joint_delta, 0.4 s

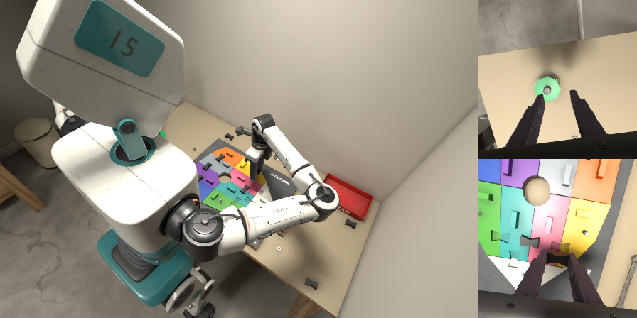R joints 82 34 -82 103 -96 96 -26, 443 -127 86, -1 -1 -100, 100 9 -1, 37. L joints 102 80 -96 114 95 -95 -52, 380 390 137, 0 0 -100, 100 6 0, 46. Torso joints 390. Base. Camera -92 -421 882, 52 38 -76, 63 -78 5

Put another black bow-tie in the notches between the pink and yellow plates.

R465489480482463462509490 L500501500500501500499500
